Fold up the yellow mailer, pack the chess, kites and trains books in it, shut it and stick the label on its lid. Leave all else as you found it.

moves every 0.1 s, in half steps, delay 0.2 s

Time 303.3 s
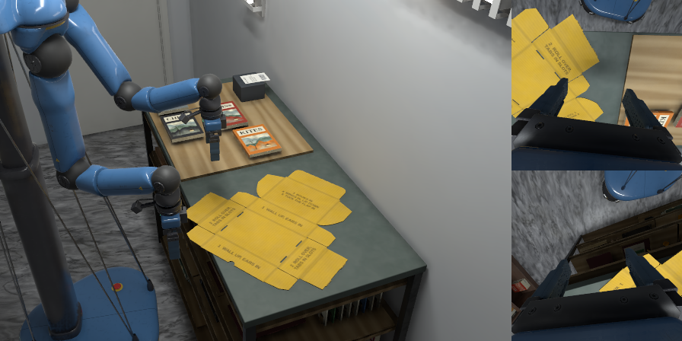C536 R439778538500600500479500598094e367738569 L463754623500600500479500598094e393721653

hold
B500498501
B501492502
B502484504
B504476506
B505469507
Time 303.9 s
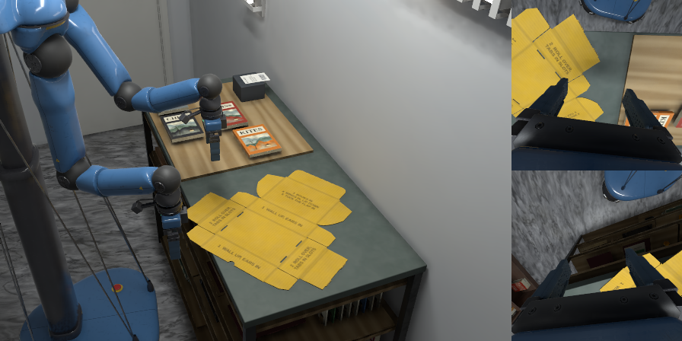C536 R440778537500600500478500598094e368738568 L463754622501600499478501598094e393721652

B506462509
B506456510
B507452512
B508448513
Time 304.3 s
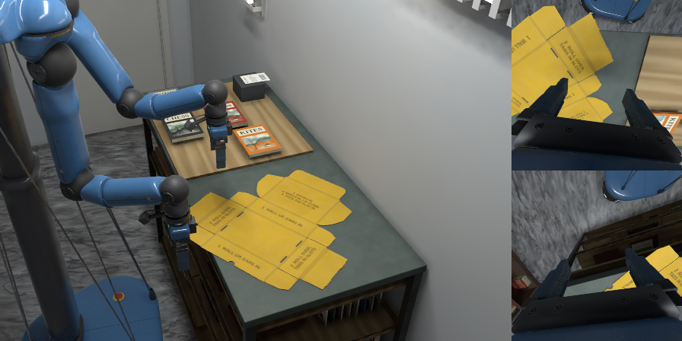C536 R447778525500600500476500597094e374738556 L469754611500600500476500597094e397721641

B509445514
B509443514
B509443514
B509442514
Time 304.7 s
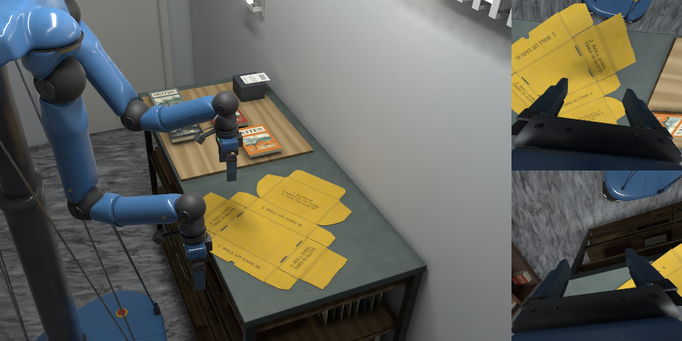C536 R460778507500600500472500596094e385738536 L477754594501600500472500596094e405721621

B509443514
B508446513
B507450512
B507454512
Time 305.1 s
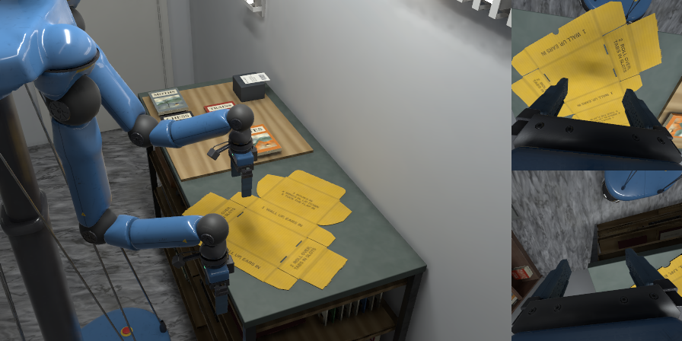C536 R474778488500600500468500595094e398738514 L488754575500600500468500595094e414721600

B506459511
B505464509
B504471507
B503478505
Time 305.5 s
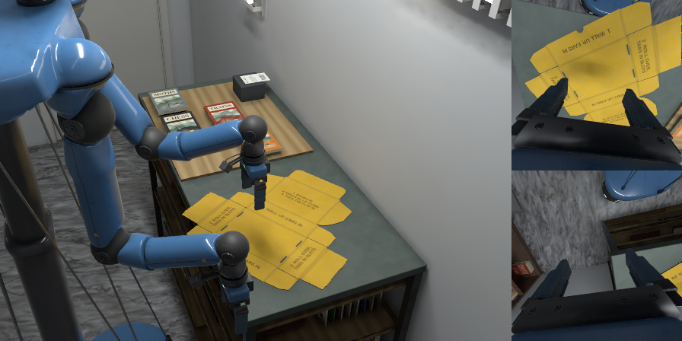C536 R487779473500600500464500593094e411738493 L498754560500600500464500593094e424721580

B502486503
hold
hold
hold
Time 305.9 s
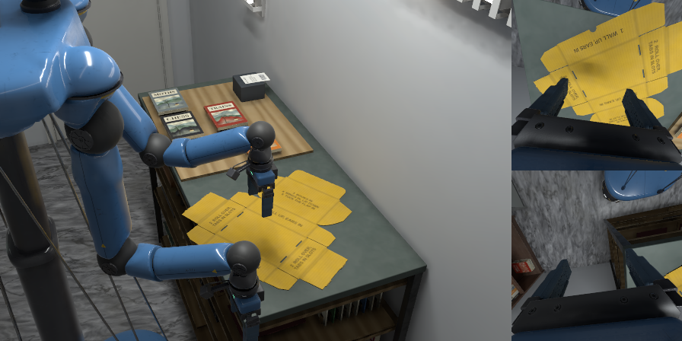C536 R491779468500600500463500593094e415738488 L501755555500600500463500593094e427721575

hold
hold
hold
R512482546503500494460 L494494548508486489460 B500500500
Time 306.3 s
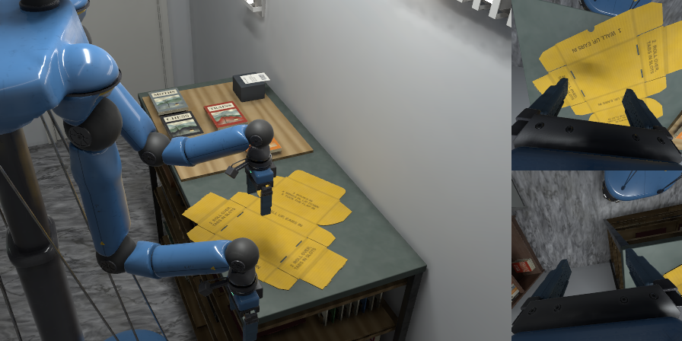C536 R490778469500600500463500593094e415738488 L500754557501600500463500593094e427721575

R521462600506500487460 L482488603515472476460
R520452622506500485460 L473484627518468472460
R518452623506500485500 L472484629518468472500
R522454620506500485460 L475484626518468472460
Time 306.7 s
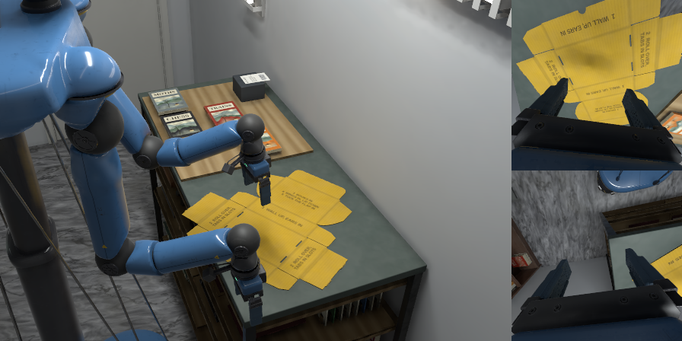C536 R494773482506600502463500593089e414737488 L498753570512599508451499587091e421725579

R527456617508500485460 L476482620518470474460
R527456615508500485460 L474480616517472476460
R524458606508500487460 L468478615517474478460
R513474566505500493460 L460472614515476480467
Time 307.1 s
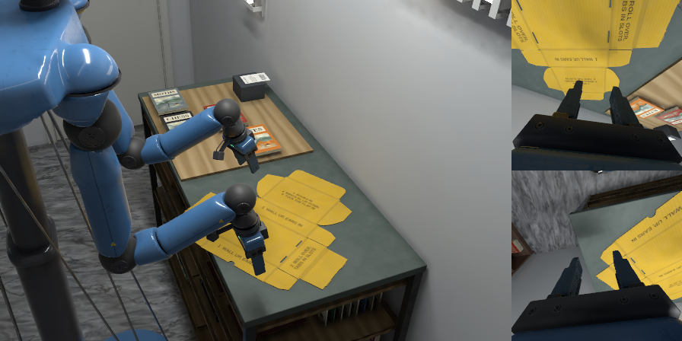C536 R499763509518598506464501593051e416738488 L492749598528593524432501573041e407732586

R502490527503500496471 L454468613513480482500
L447466610510484485500
L444462601508486489500
L442458597507490491500
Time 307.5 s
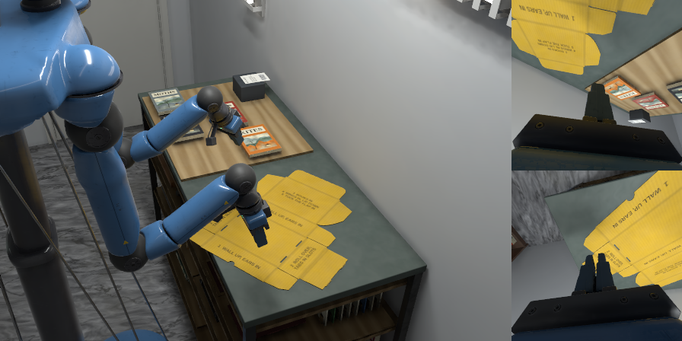C536 R501759521523597508464501593001e421737490 L484743623536585538421506561000e397735590

L441458595505492493500
L441458595505492495500
L439458595505492495500
L439458595505492495500
